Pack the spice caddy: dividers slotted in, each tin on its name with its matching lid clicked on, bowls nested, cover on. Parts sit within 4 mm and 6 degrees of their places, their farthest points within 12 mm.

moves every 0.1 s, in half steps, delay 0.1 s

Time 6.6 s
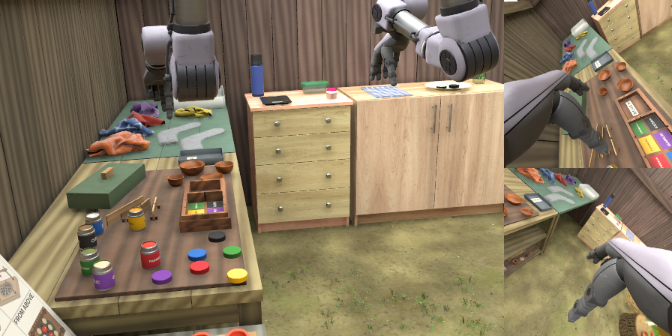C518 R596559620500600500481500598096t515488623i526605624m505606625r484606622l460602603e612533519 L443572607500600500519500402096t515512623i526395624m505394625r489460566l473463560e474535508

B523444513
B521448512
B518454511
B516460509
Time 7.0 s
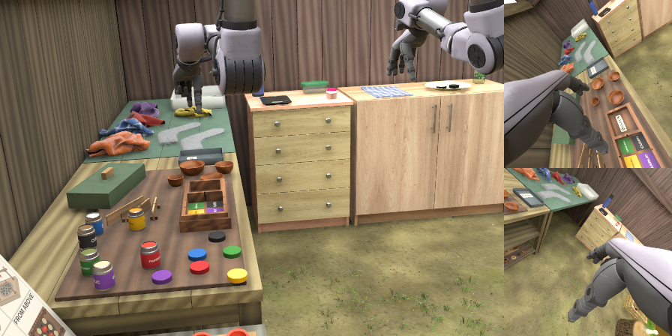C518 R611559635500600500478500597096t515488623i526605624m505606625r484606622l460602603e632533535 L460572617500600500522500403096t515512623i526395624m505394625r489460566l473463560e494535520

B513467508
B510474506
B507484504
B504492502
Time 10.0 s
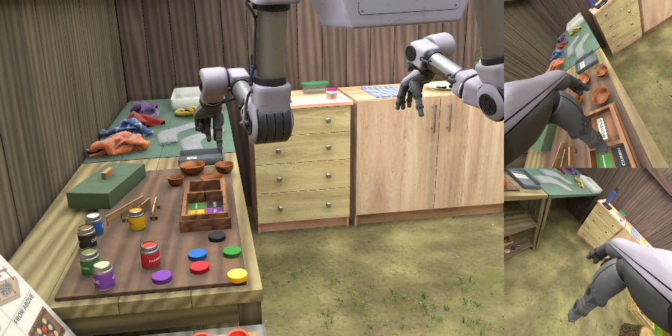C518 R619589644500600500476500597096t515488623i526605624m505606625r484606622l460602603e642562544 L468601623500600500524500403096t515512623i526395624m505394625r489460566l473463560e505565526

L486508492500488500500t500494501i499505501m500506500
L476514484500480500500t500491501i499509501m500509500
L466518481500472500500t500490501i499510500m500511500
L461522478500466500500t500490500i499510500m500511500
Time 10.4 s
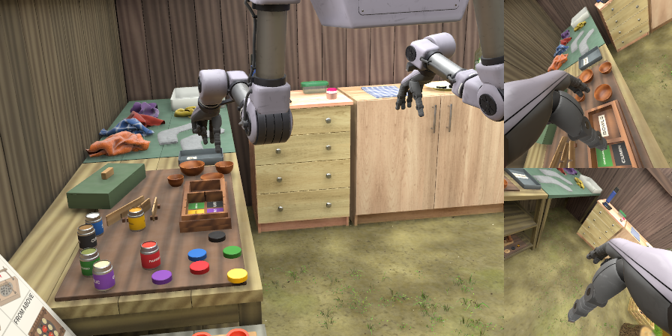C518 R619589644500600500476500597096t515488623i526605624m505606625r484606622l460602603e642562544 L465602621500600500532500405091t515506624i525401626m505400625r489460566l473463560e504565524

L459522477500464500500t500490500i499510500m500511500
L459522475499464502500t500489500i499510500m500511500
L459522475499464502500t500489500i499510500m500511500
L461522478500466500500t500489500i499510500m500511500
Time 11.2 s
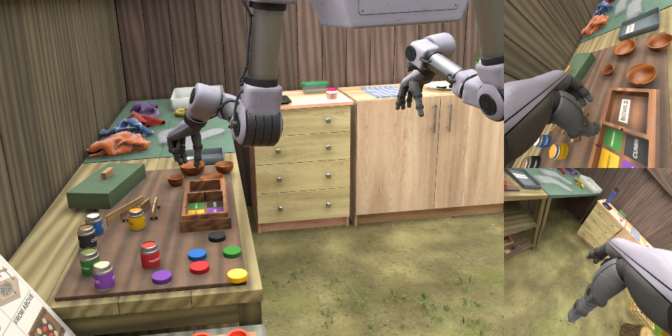C518 R619589644500600500476500597096t515488623i526605624m505606625r484606622l460602603e642562544 L446613611500600500577500437035t515479625i523429626m505429625r489460566l473463560e497565520

L459522477500464500500t500490500i499506500m500505500
L459522477500464500500t500496500i500505500m500504500
L459522475499464502500i500502500m500501500
L458522475499464502500t500495499i500505499m500504499r500500499l500500499
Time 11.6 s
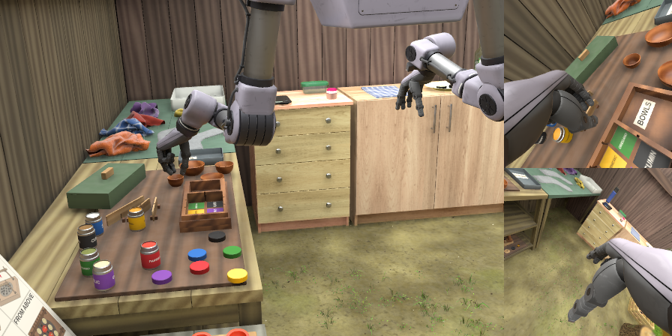C518 R619589644500600500476500597096t515488623i526605624m505606625r484606622l460602603e642562544 L439617607500600500590500457018t515470625i522436626m505437625r489460566l473463560e494564521

L459522477500466500500t500499500i500501500m500501500r500500499l500500499
L459522477500466500500t500498500r500500501l500499500
L459524475498464499500i500499500r500500501l500500501
L461532478498466499500
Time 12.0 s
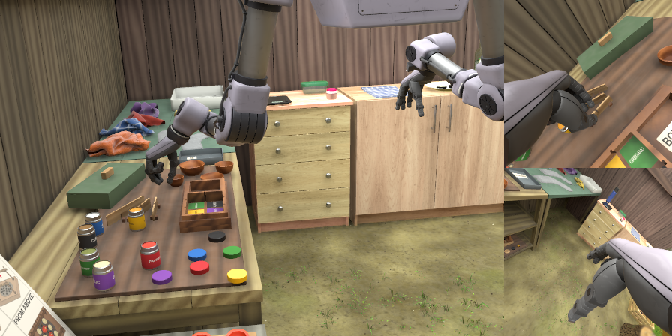C518 R619589644500600500476500597096t515488623i526605624m505606625r484606622l460602603e642562544 L428622601500600500599500485014t515468624i522439626m505439625r489460566l473462559e489563525

L465540479500468500500
L475540486499478502500
L490534493
L498520499500498500500
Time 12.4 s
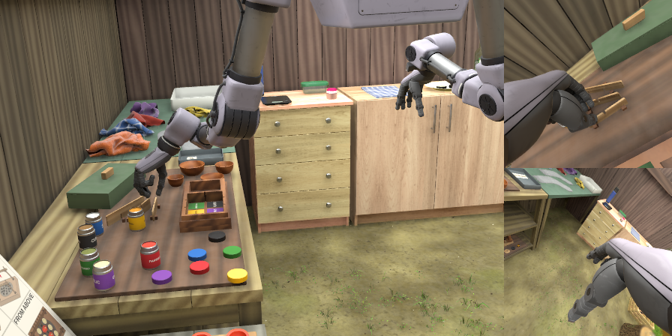C518 R619589644500600500476500597096t515488623i526605624m505606625r484606622l460602603e642562544 L422630597500600500600500505014t515468624i522439625m505439625r489460566l473463560e486561530

hold
hold
L500500500
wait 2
L502514501500498500500
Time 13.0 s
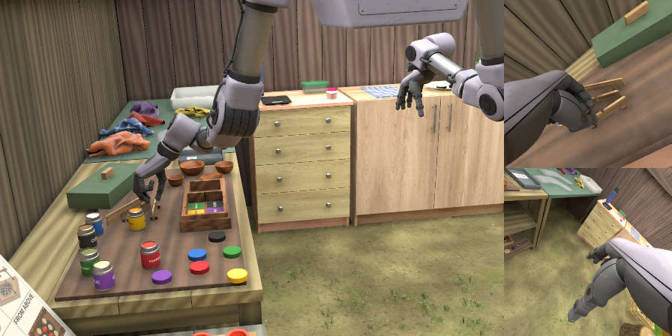C518 R619589644500600500476500597096t515488623i526605624m505606625r484606622l460602603e642562544 L422632597500600500600500505014t515468624i522439625m505439625r489460566l473463560e486561530

L502528501500496500500
L501532502
L500530500t500498500i500502500m500502500
L500520500t500495500i500505500m500505500
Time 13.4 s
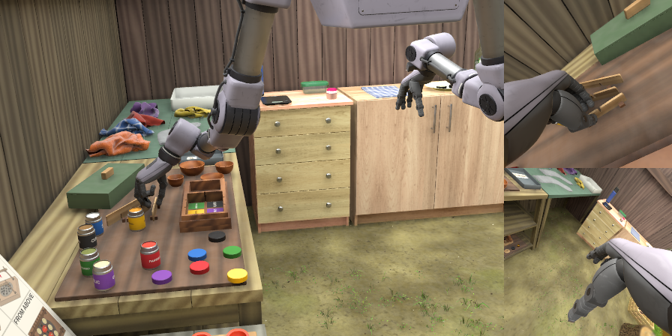C518 R619589644500600500476500597096t515488623i526605624m505606625r484606622l460602603e642562544 L422637597500600500600500507014t515468624i522439625m505439625r489460566l473463560e487561534

L500510500t500495500m500505500
Lt500495500i499505500m500506500
Lt500495500i499505500m500506500
Lt500495500i499505500m500505500
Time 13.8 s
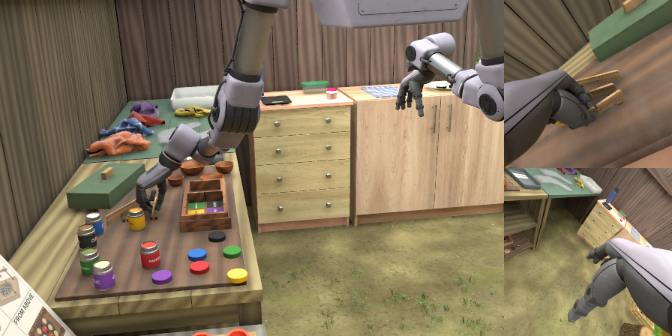C518 R619589644500600500476500597096t515488623i526605624m505606625r484606622l460602603e642562544 L422639597500600500600500507003t515462625i521444626m505445626r489460566l473463560e487560534

Lt501492497i500504498m500504497r500500499l500500499
Lt503476489i499511495m500511493r500500497l500500498
Lt505463478i499518490m500517488l500500497
L500498500t506461476i498520490m500519488r500500497
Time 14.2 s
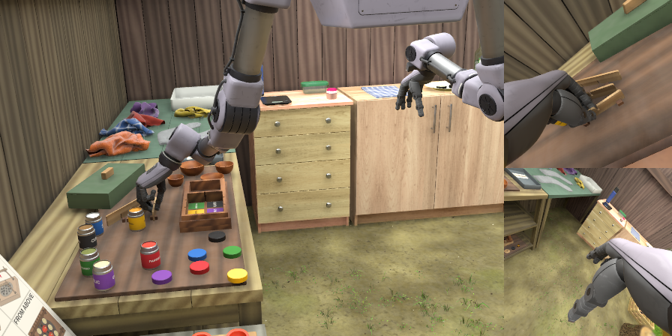C518 R619589644500600500476500597096t515488623i526605624m505606625r484606622l460602603e642562544 L422639597500600500600500507000t515460624i521446625m505446625r489460565l473463559e487560534

L500484500i498521490m500520488r500500497l500500497
L502466501t507462478r500500497
L506442500500508500500r500500497l500500498
L513426500501518498500i498522489r500500497l500500498
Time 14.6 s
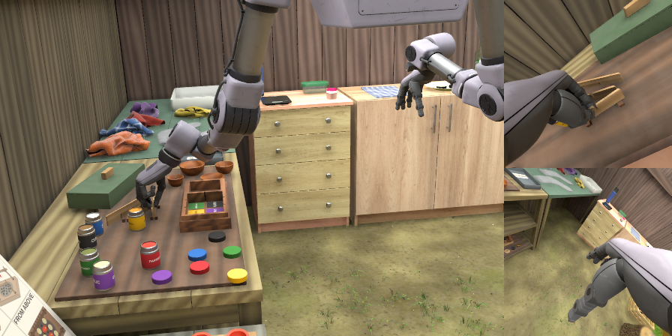C518 R619589644500600500476500597096t515488623i526605624m505606625r484606622l460602603e642562544 L422634597500600500600500506000t515459623i521446625m505447625r489460561l473463555e487561530

L519438499501528496500
L523462501501534496500r500499497l500499498
L527478502499536496500
L527486502499536496500
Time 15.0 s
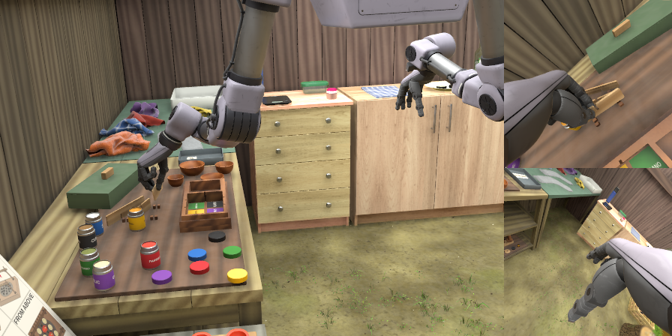C518 R619589644500600500476500597096t515488623i526605624m505606625r484606622l460602603e642562544 L426623597502600500599498488000t515459623i521446625m505447625r488460558l473462553e487562522

L524492503499536496500r500499499l500499498
L525496501499536496500
L525498501499538496500
L527498502499538496500
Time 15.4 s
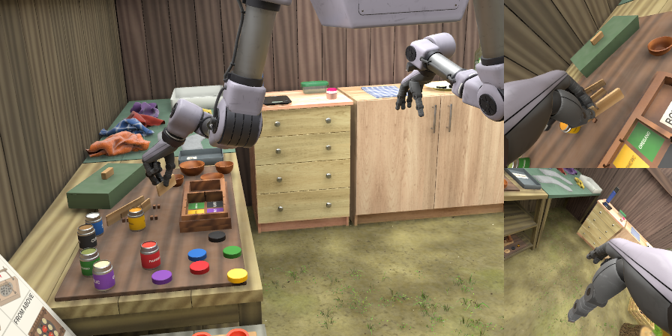C518 R619589644500600500476500597096t515488623i526605624m505606625r484606622l460602603e642562544 L432621598505600498591495459000t515458623i521446625m505447625r488458556l472461551e487563514

L526498504499536496500
L527500502499536496500
L525500501499538496500
L525502501497536497500
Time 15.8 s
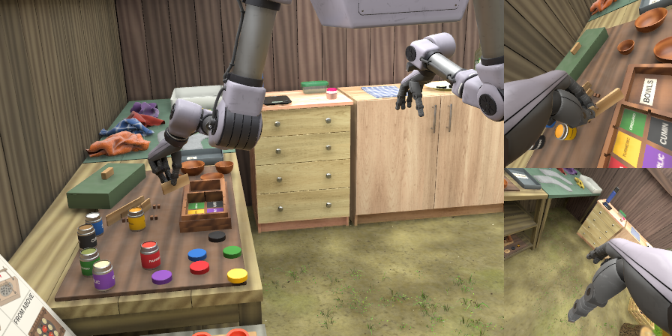C518 R619589644500600500476500597096t515488623i526605624m505606625r484606622l460602603e642562544 L438621598507600496576492435000t515458623i521446625m505447625r488458556l472461551e487562509

L526500504497536497500
L526500504497536495500
L525500501497536495500
L525500501497538497500
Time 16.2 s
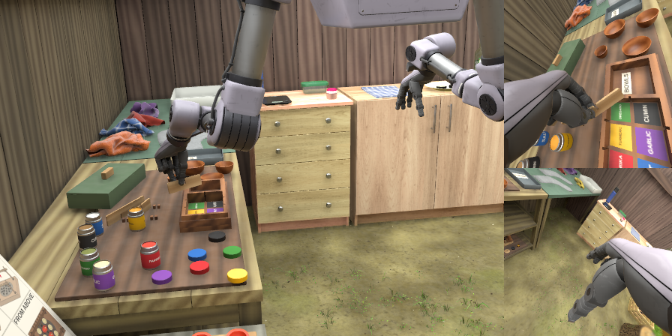C518 R619589644500600500476500597096t515488623i526605624m505606625r484606622l460602603e642562544 L443621598507599492558489419000t515458623i521446625m505447625r488458556l472461551e486562508

L529500502497538497500
L527500502497536497500
L527500502497536497500
L526502504496536499500
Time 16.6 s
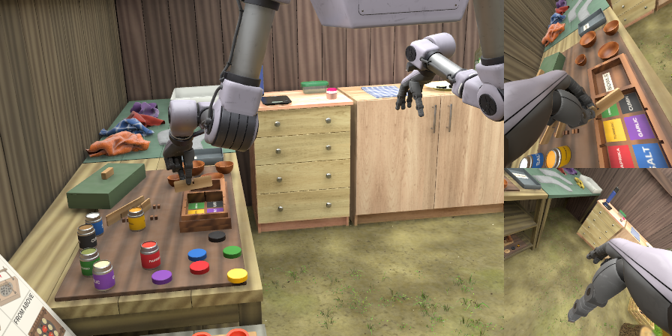C518 R619589644500600500476500597096t515488623i526605624m505606625r484606622l460602603e642562544 L449621598506599487530486406000t515458623i521446625m505447625r488458556l472461551e485562507

L526508504496536499500
L524514503497532497500
L516522501499524498500
L510524501498514499500
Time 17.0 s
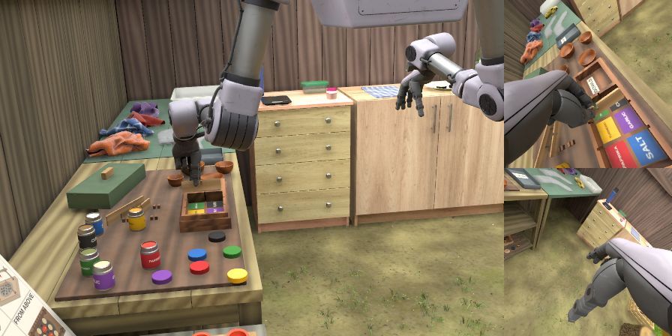C518 R619589644500600500476500597096t515488623i526605624m505606625r484606622l460602603e642562544 L455623599503599483506483402000t515458623i521446625m505447625r488458556l472461551e485562510

L504518499
L502508501500502500500
Lt507463478i498523488r500499500l500499500
hold
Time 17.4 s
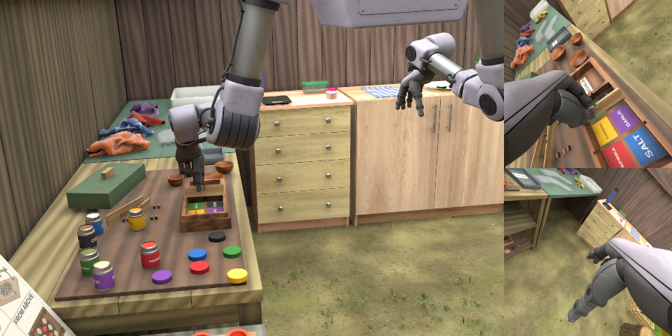C518 R619589644500600500476500597096t515488623i526605624m505606625r484606622l460602603e642562544 L455627599502598483501483402000t515459623i521446625m505447625r488458556l472461551e486562511

hold
hold
L501502498500498500500
L499506498
L501508498
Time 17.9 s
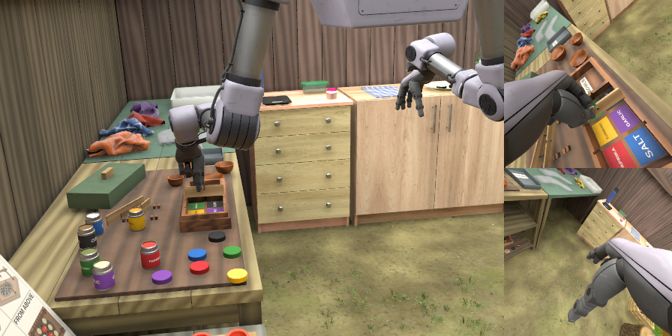C518 R619589644500600500476500597096t515488623i526605624m505606625r484606622l460602603e642562544 L455627598502598483502483402000t515459623i521446625m505447625r488457556l472460551e486562510

L500506500
L500504500
L499504502
hold
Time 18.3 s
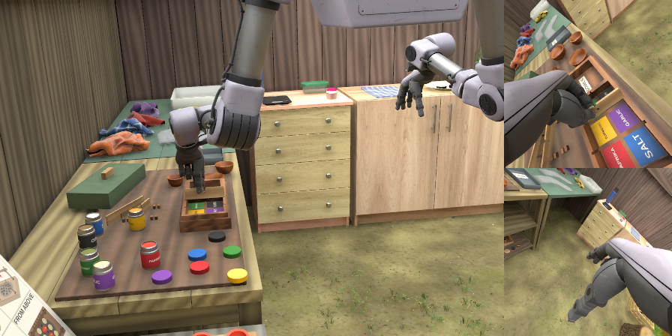C518 R619589644500600500476500597096t515488623i526605624m505606625r484606622l460602603e642562544 L455628598502598483502483402000t515459623i521446625m505447625r488457556l472460551e486562511

L499502502504500499500
L500500500511500499500
L500500494516500501500
L503500490522500503500
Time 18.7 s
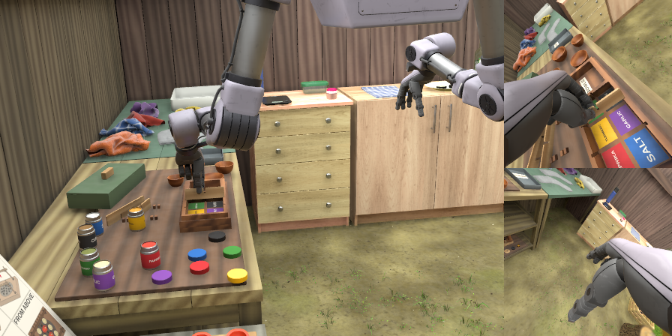C518 R619589644500600500476500597096t515488623i526605624m505606625r484606622l460602603e642562544 L455629598502599489502489401000t515459623i521446625m505447625r488457556l472460551e486562508

L503502490527500502500
L499502489524500503500
L497502491520498502500
L500504494515498500500
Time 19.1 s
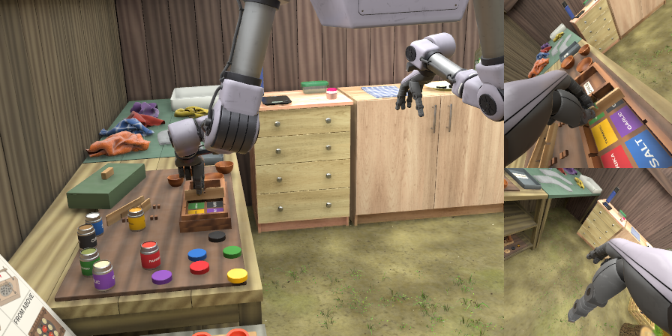C518 R619589644500600500476500597096t515488623i526605624m505606625r484606622l460602603e642562544 L455629597501600507502507400000t515459623i521446625m505447625r488457556l472460551e485560499

L501504496508500500500
hold
L501502498502500501500
hold
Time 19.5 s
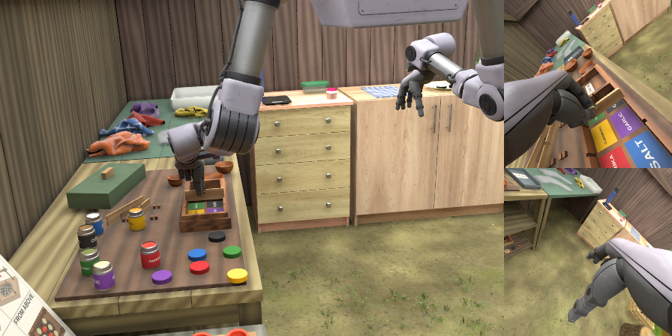C518 R619589644500600500476500597096t515488623i526605624m505606625r484606622l460602603e642562544 L455629597501599511502511401000t515459623i521446625m505447625r488457556l472460551e485560497

hold
hold
L500502500
L500506500
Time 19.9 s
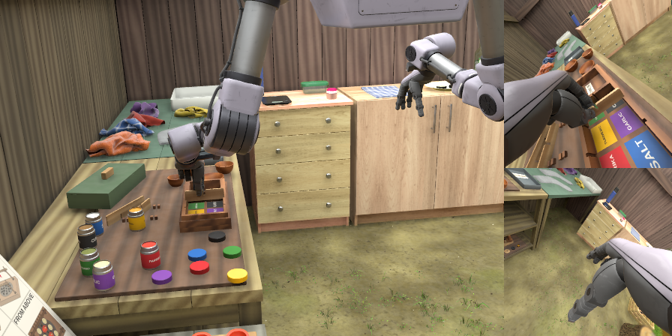C518 R619589644500600500476500597096t515488623i526605624m505606625r484606622l460602603e642562544 L455629597501599511502511401000t515459623i521446625m505447625r488457556l472460551e485560497

L500510500
L502512501
L502512501
L500512500
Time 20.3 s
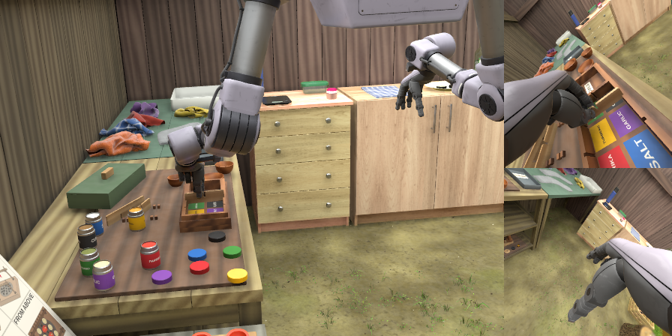C518 R619589644500600500476500597096t515488623i526605624m505606625r484606622l460602603e642562544 L455632597501599511502511401000t515459623i521446625m505447625r488457556l472460551e486560498

L500512500
L502512501t507464479i498523487m500520487
L502512499
L502512499
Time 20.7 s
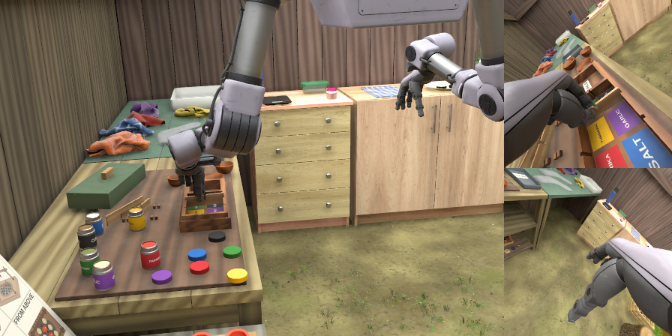C518 R619589644500600500476500597096t515488623i526605624m505606625r484606622l460602603e642562544 L455634597501599511502511401000t515459624i521446625m505447625r488457556l472460551e486561499

L500512500
L500514500
L500510500
hold
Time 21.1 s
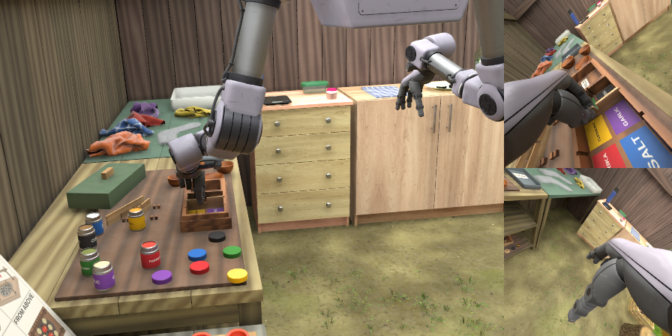C518 R619589644500600500476500597096t515488623i526605624m505606625r484606622l460602603e642562544 L456636597501599511502511401000t515459624i521446625m505447625r488457556l472460551e487561500

hold
Lt503480492i499512495m500511495
L500498500t500501500i500501500m500501500
Li500499500m500499500
hold
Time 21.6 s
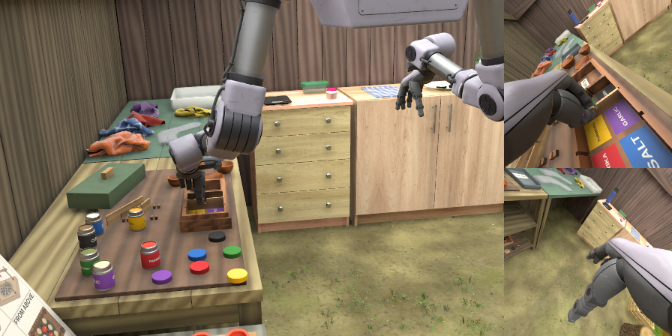C518 R619589644500600500476500597096t515488623i526605624m505606625r484606622l460602603e642562544 L456636597501599511502511401000t515461624i521445625m505446626r488457556l472460551e487561500

Lt500500499i500499499m500499499
hold
Lt500504500i500495500m500495500
L500496500t500507500i501493500m500493500r500502504l500501504
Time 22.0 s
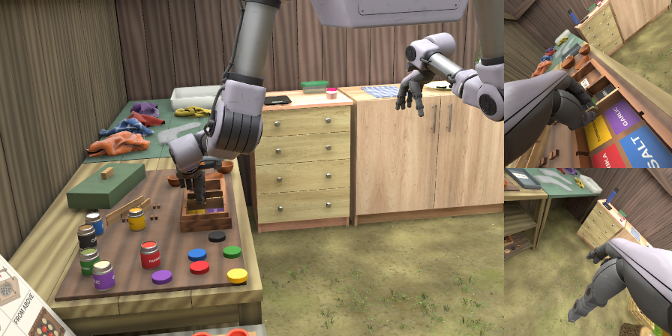C518 R619589644500600500476500597096t515488623i526605624m505606625r484606622l460602603e642562544 L455636597501599511502511401004t515463624i521443625m505444625r488457556l472460551e487561500

L500482500i500495500r500501505
L498466499500498500500t500503500i500499500m500498500r500501505l500501504
L485454500500488500500r500501506l500501504
L471452500498476499500t500500501i500500501l500501504
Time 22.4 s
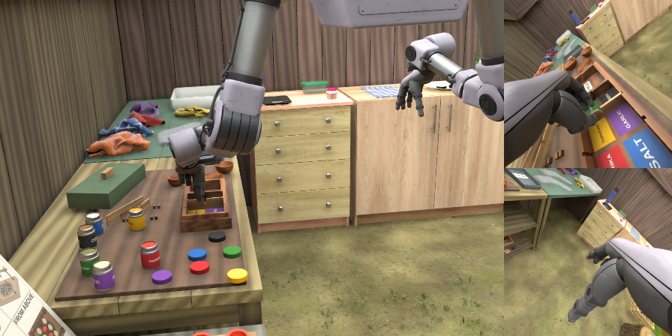C518 R619589644500600500476500597096t515488623i526605624m505606625r484606622l460602603e642562544 L454630597500599511506511401015t515468624i522439625m505438625r489459562l473461556e486560497

L460468500496468499500r500501504
L456488501496464499500l500501502
L456500501498462501500
L454502499498462501500
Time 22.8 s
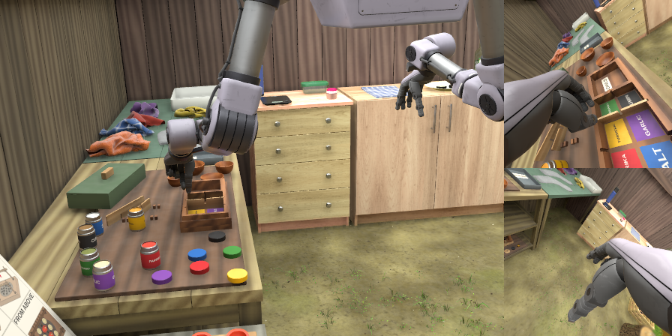C518 R619589644500600500476500597096t515488623i526605624m505606625r484606622l460602603e642562544 L445625597498600508531508405015t515468625i522438626m505439625r489460566l473463559e485560498

L454500499496462499500
L452500500496462499500
L454500501496462499500
L454500501498462499500
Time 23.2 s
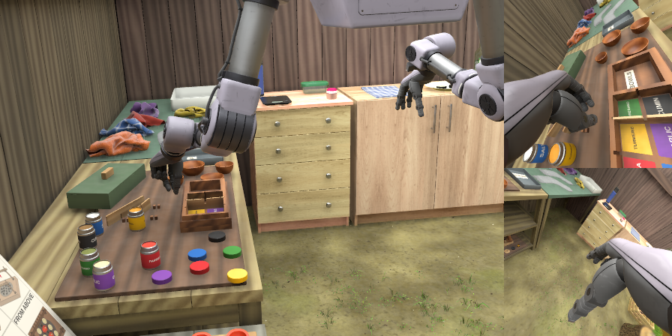C518 R619589644500600500476500597096t515488623i526605624m505606625r484606622l460602603e642562544 L435626597498600505556506417015t515468625i522438626m505439625r489460566l473463559e484561502

L452500500498460499500
L454500501496462499500
L454500499496462499500
L454500499496462499500
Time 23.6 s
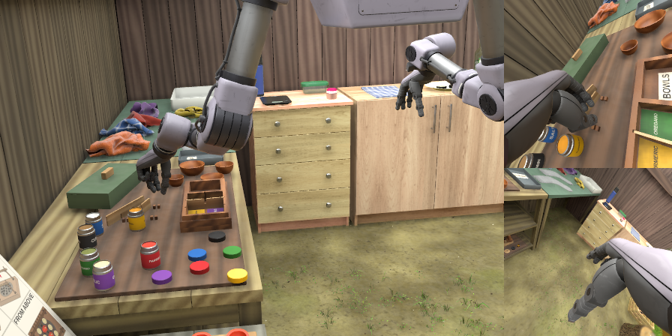C518 R619589644500600500476500597096t515488623i526605624m505606625r484606622l460602603e642562544 L425626597498600503577503437015t515468625i522438626m505439625r489460566l473463559e481561509

L454500499496462499500
L452502500499462498500
L454508501499464498500
L458518500498466499500
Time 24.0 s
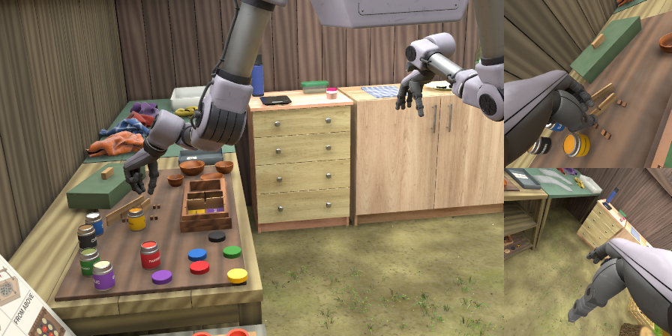C518 R619589644500600500476500597096t515488623i526605624m505606625r484606622l460602603e642562544 L416626597499600501590501457015t515468625i522438626m505439625r489460566l473463559e479560515

L473526500498476499500
L485532500498486499500
L494522498
hold
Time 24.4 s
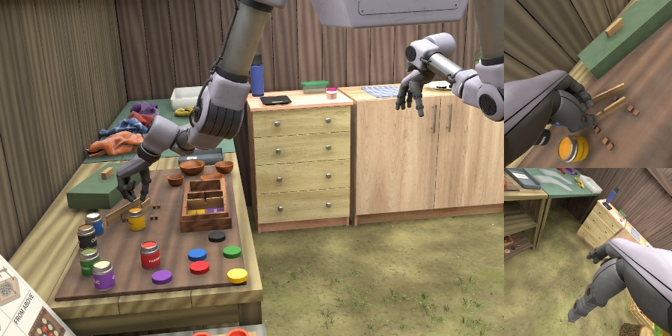C518 R619589644500600500476500597096t515488623i526605624m505606625r484606622l460602603e642562544 L411631597500600500596500472015t515468625i522438626m505439625r489460566l473463560e478559524

L500502500
hold
hold
hold
L498514499
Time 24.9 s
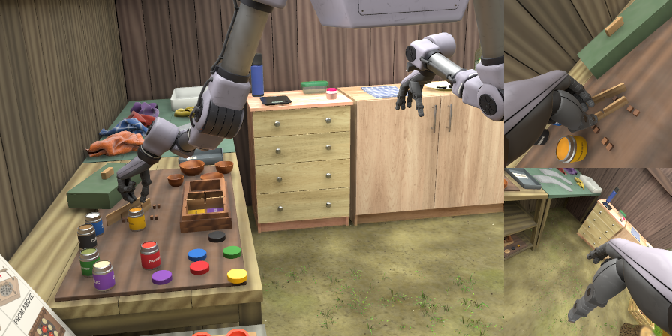C518 R619589644500600500476500597096t515488623i526605624m505606625r484606622l460602603e642562544 L411632597500600500596500472015t515468625i522438626m505439625r489460566l473463559e478559525

L498528499
L499532502
L502528501t500498500i500503500m500501500
L500520500t500494500i499507500m500505500
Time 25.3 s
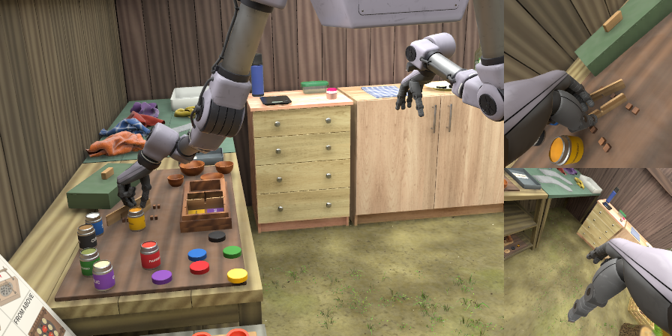C518 R619589644500600500476500597096t515488623i526605624m505606625r484606622l460602603e642562544 L411637597500600500596500472015t515468625i522438626m505439625r489460566l473463559e479559528

L500510500
Lt500494500i499507499m500505500
Lt500495500i499506499m500505500
Lt500495500m500505500
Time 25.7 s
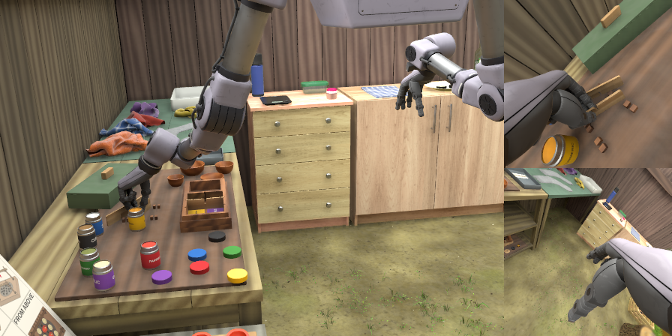C518 R619589644500600500476500597096t515488623i526605624m505606625r484606622l460602603e642562544 L411639597500600500596500472003t515463625i521445626m505444625r489460566l473463559e479559529

Lt500497499i500502500m500501500
Lt502481492i499508496m500506496r500500498l500500499
Lt505466483i499516492m500514491r500500497l500500497
L500498500t507458475i498522488m500519488
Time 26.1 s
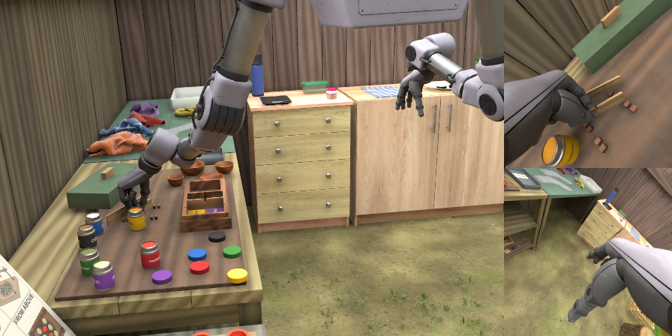C518 R619589644500600500476500597096t515488623i526605624m505606625r484606622l460602603e642562544 L411639597500600500596500472000t515460624i521446626m505446625r489460565l473463559e479559529

L500486500t507461476i498523488r500500497l500500497
L500468500r500500497l500500498
L507442498501506498500l500500498
L516422496501514498500t507462477m500519488r500500497l500500498
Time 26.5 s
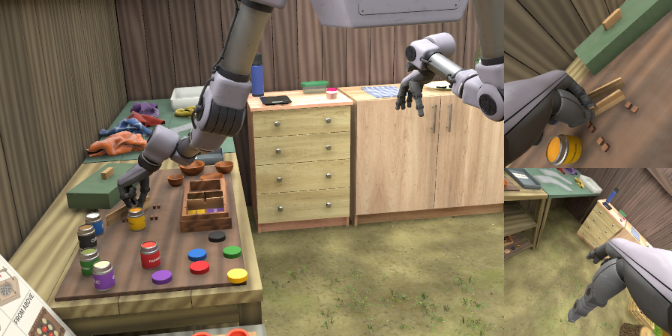C518 R619589644500600500476500597096t515488623i526605624m505606625r484606622l460602603e642562544 L411634597500600500596500471000t514458624i521446625m505446625r489460561l473463555e478559524

L528434492499522498500
L538456491499530496500r500499497l500499498
L545476491498536493500
L545488489498538493500
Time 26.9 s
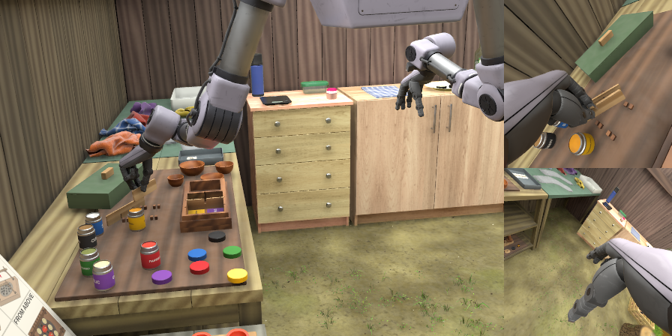C518 R619589644500600500476500597096t515488623i526605624m505606625r484606622l460602603e642562544 L418622595502600499589498455000t514458624i521446625m505446625r488459558l473462553e477559511

L545496491497536495500i498524488r500499498l500499499
L545498491499536496500
L543500490497536495500
L541500487497536495500r500499500l500499499
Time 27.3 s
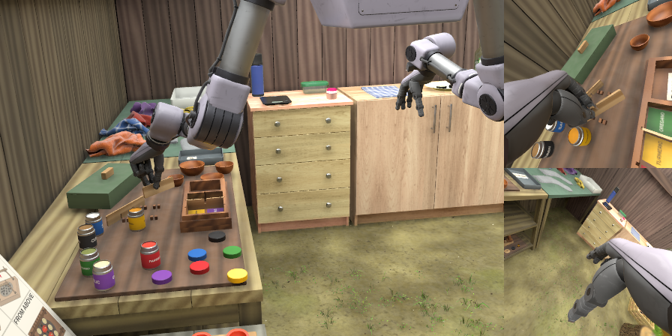C518 R619589644500600500476500597096t515488623i526605624m505606625r484606622l460602603e642562544 L427621592505600497573494432000t514458624i521446626m505446625r488458556l473461552e477559503

L545500491497536495500
L545502491497536495500
L545502491497534495500
L543500490495534496500
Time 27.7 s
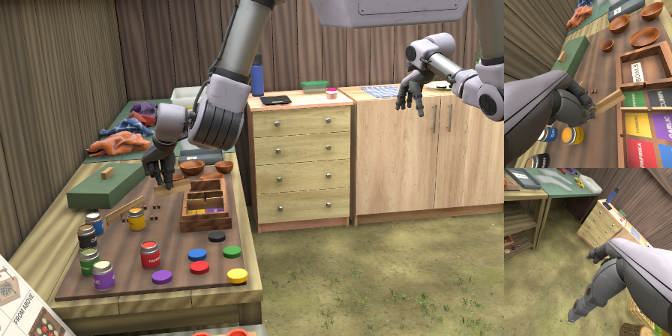C518 R619589644500600500476500597096t515488623i526605624m505606625r484606622l460602603e642562544 L437621590506600493553491415000t514458624i521446626m505446625r488457556l472460551e478558498

L545500491495536496500
L545500491497536497500
L545500491497536497500
L545500491495534496500
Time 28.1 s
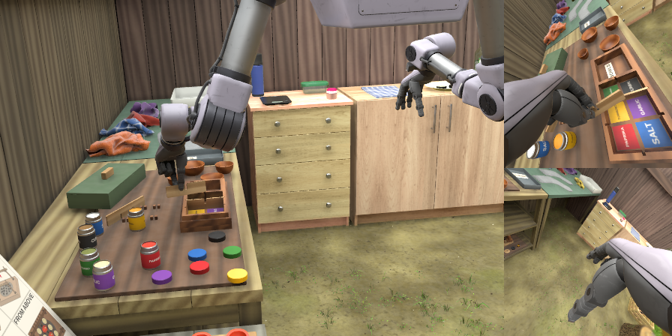C518 R619589644500600500476500597096t515488623i526605624m505606625r484606622l460602603e642562544 L446621587505599488528487405000t514458624i521446626m505446625r488457556l472460551e479558495

L545506491495534496500
L540514491495532496500
L529522494496522499500
L515526498498512499500
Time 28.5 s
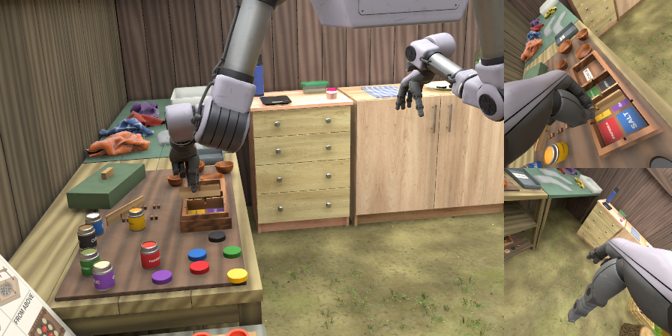C518 R619589644500600500476500597096t515488623i526605624m505606625r484606622l460602603e642562544 L455623585503599483504483402000t514458624i521446626m505446625r488457556l472460551e482559495

L504518499
L500508500
hold
hold
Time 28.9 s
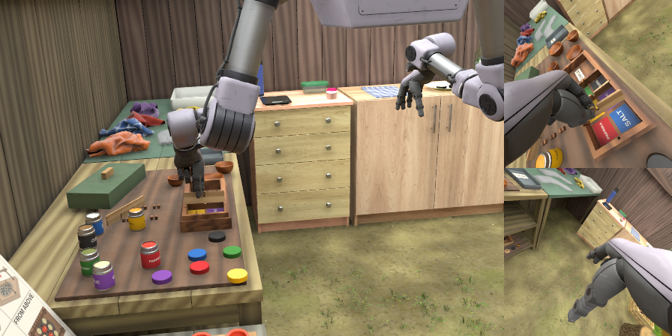C518 R619589644500600500476500597096t515488623i526605624m505606625r484606622l460602603e642562544 L456626585503598482501482402000t514458624i521446626m505446625r488457556l472460551e483559496

hold
L500500500500498500500
L501504498498492501500
L501506498496488501500
